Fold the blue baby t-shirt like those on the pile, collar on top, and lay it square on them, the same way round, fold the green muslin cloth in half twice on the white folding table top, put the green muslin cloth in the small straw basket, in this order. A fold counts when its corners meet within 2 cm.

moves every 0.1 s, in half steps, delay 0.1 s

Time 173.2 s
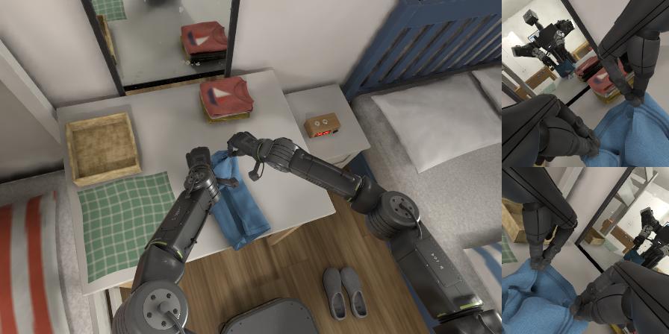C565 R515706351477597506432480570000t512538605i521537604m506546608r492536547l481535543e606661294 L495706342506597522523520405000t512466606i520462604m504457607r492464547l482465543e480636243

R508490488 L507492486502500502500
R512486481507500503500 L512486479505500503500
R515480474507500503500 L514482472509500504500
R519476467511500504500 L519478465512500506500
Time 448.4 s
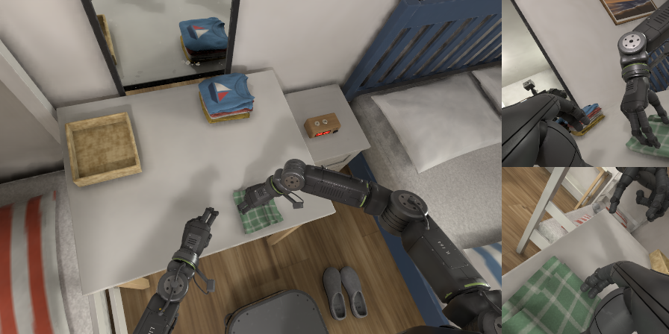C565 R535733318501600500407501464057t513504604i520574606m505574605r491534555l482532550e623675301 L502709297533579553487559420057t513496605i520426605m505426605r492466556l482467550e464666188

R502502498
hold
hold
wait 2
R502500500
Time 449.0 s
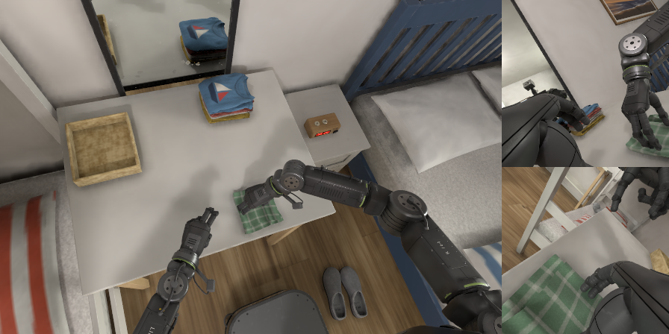C565 R535734318501600500407501464057t513504604i520574606m505574605r491534555l482532550e623675301 L502709297533579553487559420057t513496605i520426605m505426605r492466556l482467550e464666188

hold
R502502500
R504504499
R503504497
R502504498
R502504498
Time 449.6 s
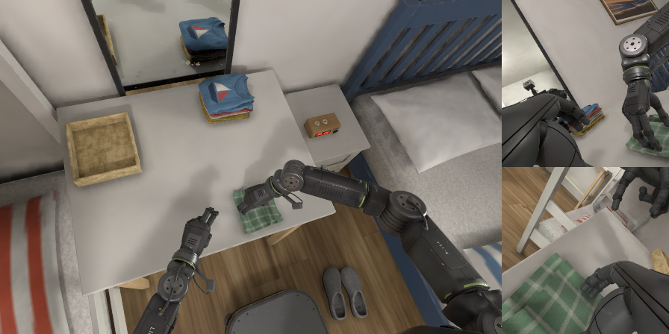C565 R535734318501600500407501464057t513504604i520574606m505574605r491534555l482532550e623675300 L502709297533579553487559420057t513496605i520426605m505426605r492466556l482467550e464666188

hold
R504504499
hold
Rm500501501
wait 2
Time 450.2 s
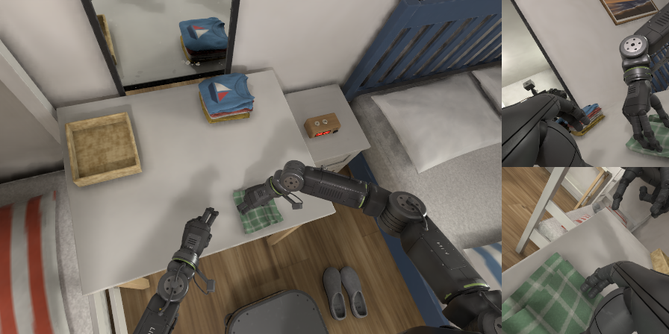C565 R535735318500600500407500464057t513504604i520574605m505574605r491534555l482532550e622676300 L502709297533578553487559420057t513496605i520426605m505426605r492466556l482467550e464666188

R502504498502502500500
R502502498502506500500
R504502499500510498500
R504502499500516498500
R504504499500522498500
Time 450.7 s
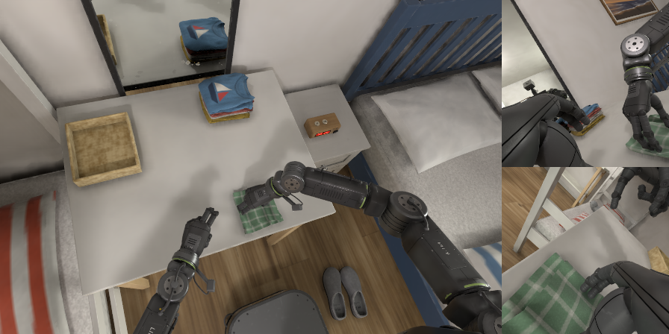C565 R535735318500600500405500467057t513504604i520574605m505574605r491534555l482532550e623676300 L502709297533578553487559420057t513496605i520426605m505426605r492466556l482467550e464666188

R504504499500528500500m500501500
R506502499500532500500
R506502501500534498500i499501499
R506502501502534498500
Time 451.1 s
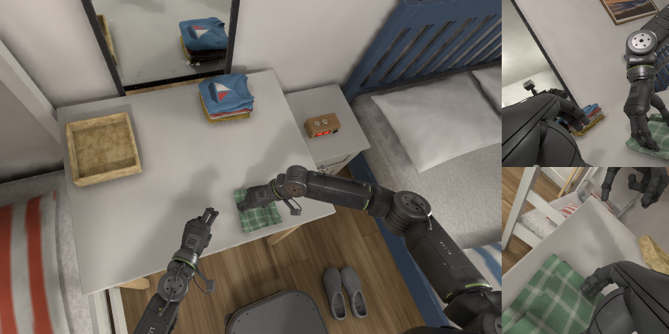C565 R535735318500600500402500483058t513504604i520574605m506575605r491534555l482532550e626676301 L502709297533578553487559420057t513496605i520426605m505426605r492466556l482467550e464666188

R506504499500534498500
R506504499500534500500
R506502499500534500500i500500501
R506502499500534500500i501499501m499499501
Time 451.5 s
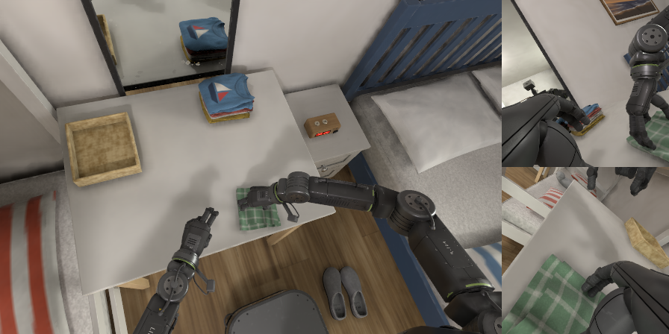C565 R536735318500600500400500500058t513504604i519575605m506576605r491534555l482532550e629675301 L502709297533578553487559420057t513496605i520426605m505426605r492466556l482467550e464666188

R506502499500534498500
R506504499500534498500m499498501
R506504499500536498500
R508504498502536500500
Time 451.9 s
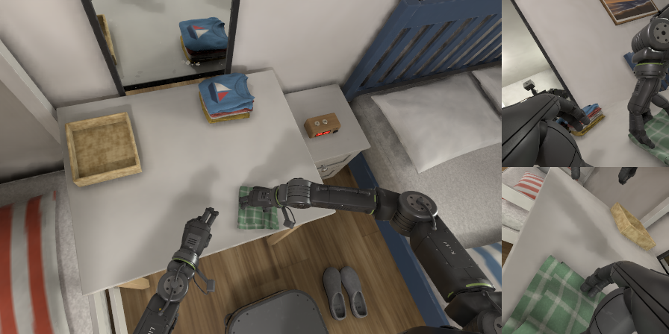C565 R536735318501600500402501521058t513504604i520574605m506575605r491534555l482532550e631676301 L502709297533578553487559420057t513496605i520426605m505426605r492466556l482467550e464666188

R508504498502536500500
R508504498500534498500
R508504498500534498500m499498500
R507504496500534498500
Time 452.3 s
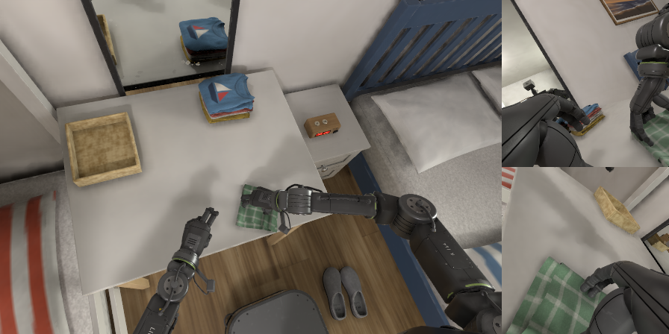C565 R537735317500600500407500538058t513504604i520574606m505575605r491534555l482532550e632679300 L502709297533578553487559420057t513496605i520426605m505426605r492466556l482467550e464666188

R507502496500536500500
R507502496500536500500
R507504496500534498500
R507504496500534498500i500501499
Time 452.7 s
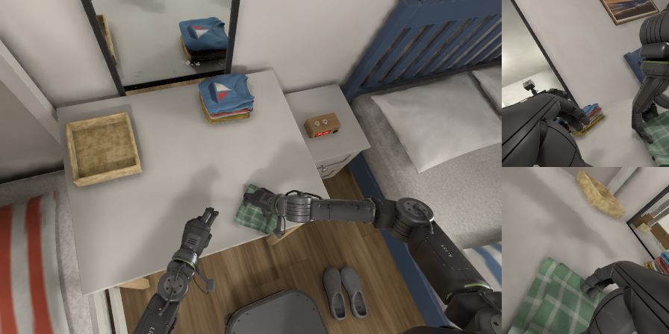C565 R537735317500600500418500557057t513504604i520574606m505574605r491534555l482532550e632682298 L502709297533578553487559420057t513496605i520426605m505426605r492466556l482467550e464666188

R509504494500534498500
R509502494500536500500
R511502493500536500500i500501500m500498501
R510504491500534500500i500500501
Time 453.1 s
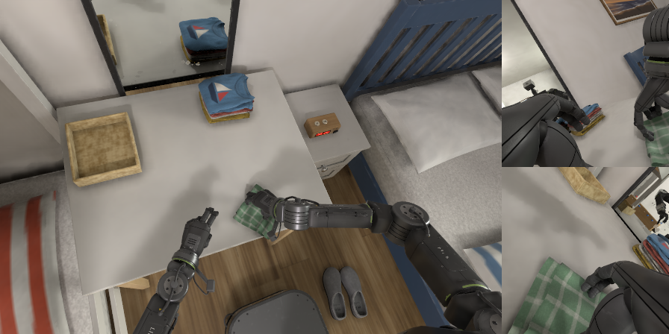C565 R538735316500600500431500572058t513504604i520574605m505574605r491534555l482532550e630684296 L502709297533578553487559420057t513496605i520426605m505426605r492466556l482467550e464666188

R510504490500534498500
R511504487500534498500
R513504483500532498500
R514504480498530500500
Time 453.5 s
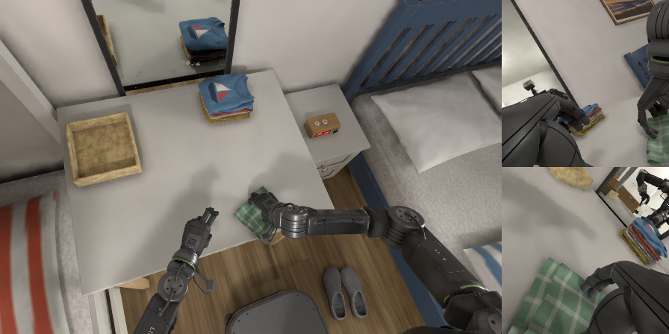C565 R539735315500600500446500584058t513504604i520575606m505574606r491534555l482532550e629687294 L502709297533578553487559420057t513496605i520426605m505426605r492466556l482467550e464666188

R514504478498528500500
R514502478498524498500
R512504479500518498500m500498500
R510504481500514498500
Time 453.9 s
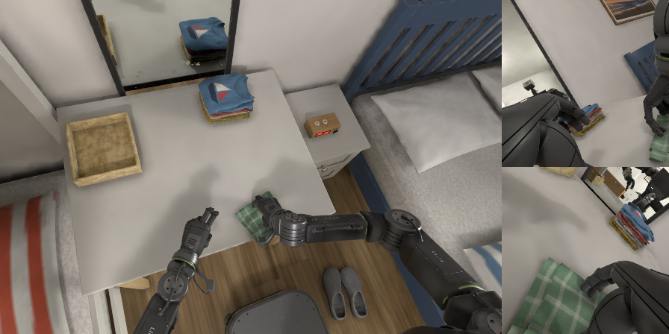C565 R541735312500600500459500591058t513504604i520575606m505574606r491534555l482532550e628689293 L502709297533578553487559420057t513496605i520426605m505426605r492466556l482467550e464666188

R508502488500510498500
R506502492498508498500
R505502495
Rm499499500
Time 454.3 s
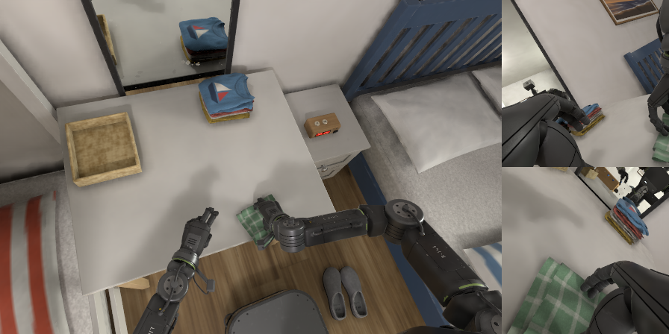C565 R542735310500600501465500594057t513504604i520575606m505574605r491534555l482532550e626682297 L502709297533578553487559420057t513496605i520426605m505426605r492466556l482467550e464666188

hold
Ri500499499
hold
Rm500499500
R503502497500502500500
R503502497500506500500
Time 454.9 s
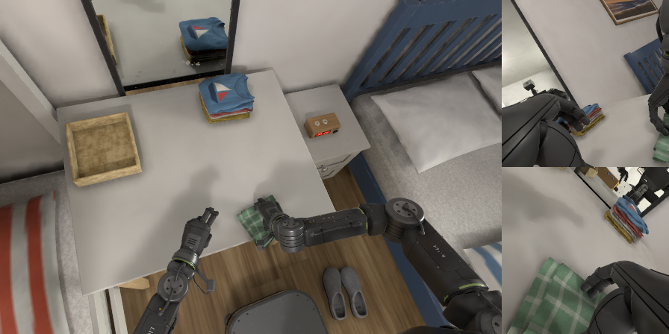C565 R542735310501600500465500594057t513504604i520574605m505574605r491534555l482532550e625681298 L502709297533578553487559420057t513496605i520426605m505426605r492466556l482467550e464666188

R503502497498510500500
R503502497498514500500t499500500i500500501
R503502497498518500500m500500501
R503502497498520500500
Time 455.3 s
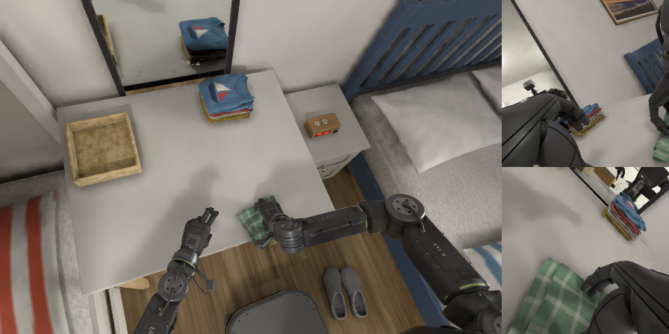C565 R542735310500600500469500595057t513504604i520574605m505574605r491534555l482532550e624677300 L502709297533578553487559420057t513496605i520426605m505426605r492466556l482467550e464666188

R506502499498520500500
R506502499498518498500t501500500
R506502499498516498500
R504502499498512498500
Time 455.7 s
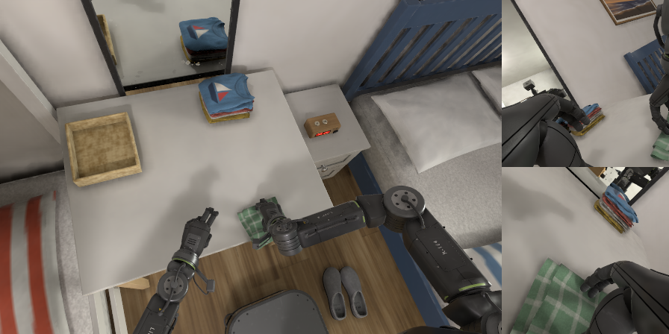C565 R542735309500600500480500598057t512504604i520574606m506574605r491534555l482532550e619669302 L502709297533578553487559420057t513496605i520426605m505426605r492466556l482467550e464666188

hold
Ri500501500
hold
hold
